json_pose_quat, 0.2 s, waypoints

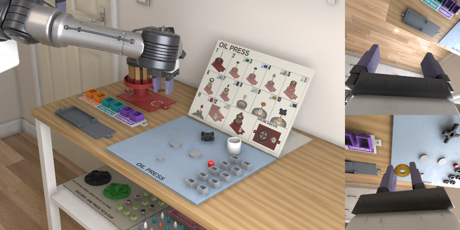R 406 -458 169, 0 0 -100, 1 -100 0, 32. L 378 -30 387, 0 0 -100, -12 -99 0, 94. Base. Camera -989 -1202 837, 80 41 -44, 46 -89 1
{"right": {"position": [0.406, -0.458, 0.169], "rotation": [0.002, 1.000, 0.003, 0.002], "gripper": 0.032}, "left": {"position": [0.378, -0.030, 0.387], "rotation": [0.002, -0.998, 0.060, -0.001], "gripper": 0.094}, "base": [0.000, 0.000, 0.000]}

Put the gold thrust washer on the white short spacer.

{"right": {"position": [0.443, -0.424, 0.191], "rotation": [0.001, 1.000, 0.003, 0.002], "gripper": 0.000}}
